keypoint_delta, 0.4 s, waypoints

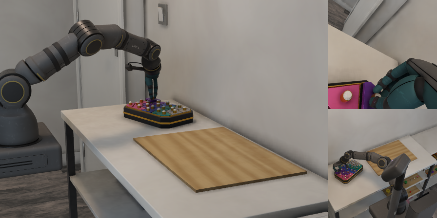R -49 448 1995, 0 100 1, 15 -1 99, 6, tips 13 30 104, 17 49 105, 3 48 106. Base. Camera 513, 0 24 97, 100 1 0

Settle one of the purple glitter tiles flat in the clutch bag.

R501509500501500506499500494t500506498i500497499m500498498 B500500500
